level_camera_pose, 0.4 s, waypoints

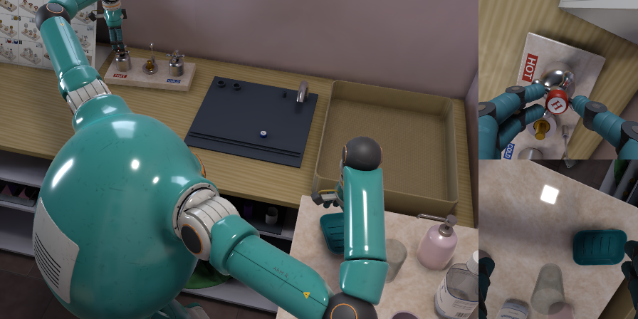R 238 934 671, -1 100 0, -18 0 98, 126, tips 0 -75 146, 12 74 147, -12 74 147. L -409 1056 1544, 1 100 -1, -12 1 99, 27, tips 0 23 146, 12 -21 146, -12 -22 146. Base. Camera 1187, 1 73 68, 100 -1 0
R559733418499600500482500598126t500500500i500500500m500500500 L398764636501600499488501599027t500500500i500500500m500500500 B500500500

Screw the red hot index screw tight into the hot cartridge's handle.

L398764636500600500412500547027m500501499
